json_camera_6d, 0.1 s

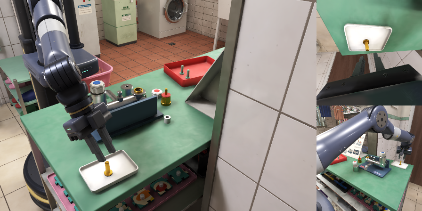R -136 123 685, 40 88 26, 53 -46 72, 28. Base. Camera 552, 1 -84 -54
{"arm": {"position": [-0.136, 0.123, 0.685], "rotation": [-0.746, 0.152, 0.648, 0.529, -0.457, 0.715], "gripper": 0.028}, "base": [0.000, 0.000, 0.000]}

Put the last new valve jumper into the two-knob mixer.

{"arm": {"position": [-0.136, 0.125, 0.686], "rotation": [-0.745, 0.152, 0.649, 0.530, -0.456, 0.715], "gripper": 0.028}, "base": [0.000, 0.000, 0.000]}
